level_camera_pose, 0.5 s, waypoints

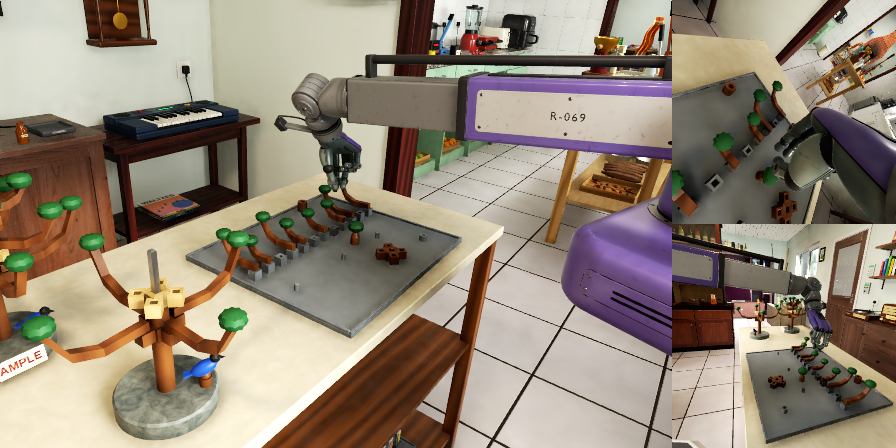R 24 392 1057, 12 98 -15, 41 8 91, 7, tips 16 38 119, 23 60 122, 6 60 121, -8 31 75, -18 31 68. Base. Camera 531, 2 42 91, 100 -5 0
R506598514512598485541508591007t500500500i500500500m500500500r500500500l500500500 B500500500

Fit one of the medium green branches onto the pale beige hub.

R523615551526595481557500582020t499492503i500505502m500506502r500501503l500501503
